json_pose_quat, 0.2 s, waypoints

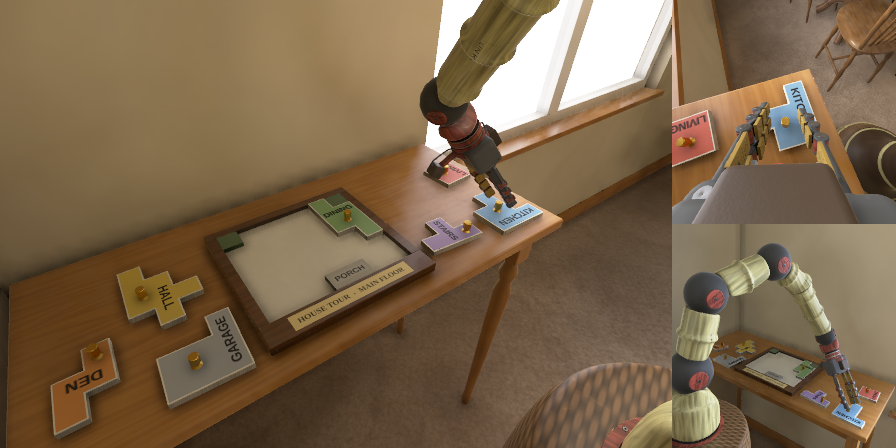R 388 -472 58, -35 -50 -79, -82 57 0, 45. Camera 216 297 526, 50 -62 -61, -79 -62 -2
{"arm": {"position": [0.388, -0.472, 0.058], "rotation": [0.284, 0.439, -0.839, 0.148], "gripper": 0.045}}

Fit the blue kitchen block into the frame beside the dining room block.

{"arm": {"position": [0.388, -0.472, 0.051], "rotation": [0.284, 0.440, -0.838, 0.151]}}
